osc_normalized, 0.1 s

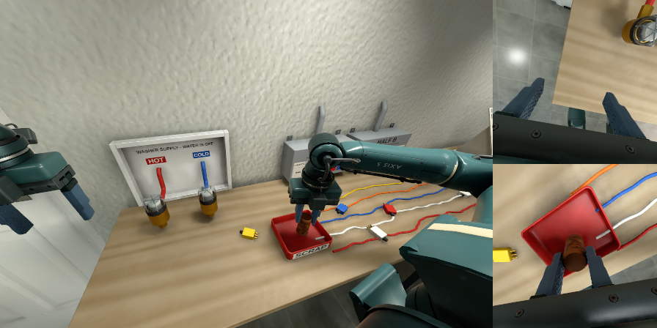R 308 -325 91, 0 -1 -100, -50 -87 1, 32. L 448 180 213, 0 -2 -100, -16 -99 2, 85. Base. Head -27 32. Camera 109 -41 458, 76 -38 -53, -45 -89 0

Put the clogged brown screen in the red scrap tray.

[0.000, -0.001, -0.038, 0.000, 0.000, 0.000, 0.51, 0.000, 0.000, 0.000, 0.000, 0.000, 0.000, -0.54, 0.000, 0.000, 0.000, 0.000, 0.000]
